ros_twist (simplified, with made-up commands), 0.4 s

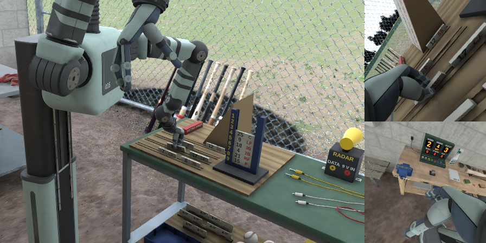R 398 -424 601, 48 -6 -88, -70 -63 -33, 81, tips 13 -10 103, 18 89 104, 3 90 105, -11 90 102. L 229 470 36, 0 -1 -100, -38 -93 1, 5, tips 12 -28 105, 18 -45 105, 3 -45 106, -12 -44 103. Base. Camera 599 -1021 766, -22 90 -37, 96 26 7

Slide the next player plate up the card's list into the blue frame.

right_twist: {linear: {x: -0.001, y: 0.000, z: 0.000}, angular: {x: 0.00, y: 0.00, z: 0.00}}
right_gripper: {position: 0.081}
right_thumb: {thumb_x: 0.000, thumb_y: 0.000, thumb_z: 0.000}
right_index: {index_x: 0.000, index_y: 0.000, index_z: 0.000}
right_middle: {middle_x: 0.000, middle_y: 0.000, middle_z: 0.000}
right_ring: {ring_x: 0.000, ring_y: 0.000, ring_z: 0.000}
left_twist: {linear: {x: 0.103, y: 0.001, z: 0.158}, angular: {x: 0.11, y: -0.05, z: 0.09}}
left_gripper: {position: 0.001}
left_thumb: {thumb_x: 0.000, thumb_y: -0.005, thumb_z: -0.003}
left_index: {index_x: -0.001, index_y: 0.007, index_z: -0.003}
left_middle: {middle_x: 0.000, middle_y: 0.002, middle_z: -0.003}
left_ring: {ring_x: -0.001, ring_y: -0.002, ring_z: 0.001}
cmd_vel: {linear: {x: 0.000, y: 0.000}, angular: {z: 0.000}}
